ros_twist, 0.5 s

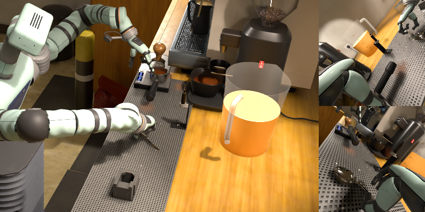R 623 -27 26, -6 29 -96, 60 78 19, 12, tips 14 22 91, 14 56 92, 5 36 62. L 547 249 117, 16 -6 -98, -92 34 -17, 60, tips 13 10 103, 13 -87 104, 5 -37 62. Camera 843 -1386 1050, -11 83 -55, 98 19 9

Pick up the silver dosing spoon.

right_twist: {linear: {x: 0.001, y: 0.001, z: -0.023}, angular: {x: 0.00, y: 0.00, z: 0.00}}
right_gripper: {position: 0.012}
right_thumb: {thumb_x: 0.000, thumb_y: 0.000, thumb_z: 0.000}
right_index: {index_x: 0.000, index_y: 0.000, index_z: 0.000}
right_middle: {middle_x: 0.000, middle_y: 0.000, middle_z: 0.000}
left_twist: {linear: {x: 0.000, y: 0.000, z: 0.000}, angular: {x: 0.00, y: 0.00, z: 0.00}}
left_gripper: {position: 0.060}
left_thumb: {thumb_x: 0.000, thumb_y: 0.000, thumb_z: 0.000}
left_index: {index_x: 0.000, index_y: 0.000, index_z: 0.000}
left_middle: {middle_x: 0.000, middle_y: 0.000, middle_z: 0.000}
